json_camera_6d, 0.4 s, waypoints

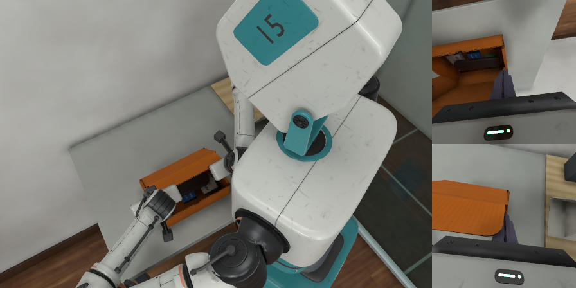R 12 70 1121, -23 11 97, 86 -44 26, 2. L -191 171 1063, -23 10 97, -87 43 -25, 2. Base. Camera 1847, -4 -56 -82
{"right": {"position": [0.012, 0.070, 1.121], "rotation": [-0.451, -0.892, -0.006, 0.862, -0.437, 0.258], "gripper": 0.002}, "left": {"position": [-0.191, 0.171, 1.063], "rotation": [0.439, 0.899, 0.008, -0.869, 0.426, -0.250], "gripper": 0.002}, "base": [0.000, 0.000, 0.000]}

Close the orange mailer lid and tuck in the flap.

{"right": {"position": [0.014, 0.073, 1.125], "rotation": [-0.465, -0.885, 0.018, 0.859, -0.446, 0.252], "gripper": 0.000}, "left": {"position": [-0.192, 0.171, 1.064], "rotation": [0.433, 0.901, 0.005, -0.871, 0.420, -0.254], "gripper": 0.000}, "base": [0.000, 0.000, 0.000]}
